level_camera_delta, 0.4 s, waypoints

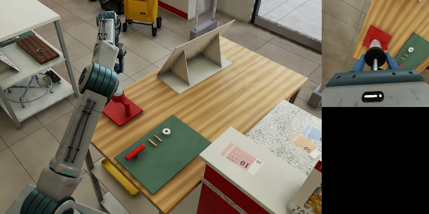R -201 783 1014, 0 100 0, 97 0 -24, 58. Camera 1044, 0 71 71, 100 0 0

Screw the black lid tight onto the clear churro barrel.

R500501500500543500490
